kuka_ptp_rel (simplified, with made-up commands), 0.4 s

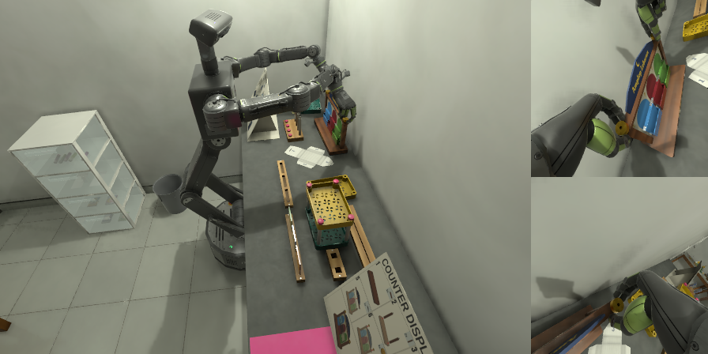R joints 92 -5 -96 49 60 -99 108, 617 -28 207, 0 -1 -100, 55 -83 0, 29, tips 14 24 124, 24 68 125, 7 68 125, -10 41 57, -22 41 52. L joints 76 48 -67 74 90 -63 -21, 607 269 208, 0 -1 -100, -75 66 -1, 27, tips 16 -26 124, 24 -68 125, 6 -69 125, -9 -41 57, -22 -40 52. Torso joints 453. Base. Camera 188 -1118 925, 1 72 -69, 99 -9 -8

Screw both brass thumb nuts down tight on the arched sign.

R: PTP_REL {A1 0.22, A2 2.34, A3 -0.04, A4 4.22, A5 -0.59, A6 1.64, A7 -2.01}
R: GRIP(34.5)
R: SET_index({index_x 0.0, index_y 0.9, index_z 0.0})
R: SET_ring({ring_x 0.1, ring_y -1.1, ring_z 6.8})
R: SET_little({little_x -0.2, little_y -1.5, little_z 5.8})
L: PTP_REL {A1 0.18, A2 0.66, A3 -0.96, A4 2.58, A5 -3.65, A6 1.35, A7 7.15}
L: GRIP(32.3)
L: SET_thumb({thumb_x -0.6, thumb_y 2.4, thumb_z 0.0})
L: SET_ring({ring_x -1.1, ring_y 0.6, ring_z 6.1})
L: SET_little({little_x 0.0, little_y 0.7, little_z 3.2})
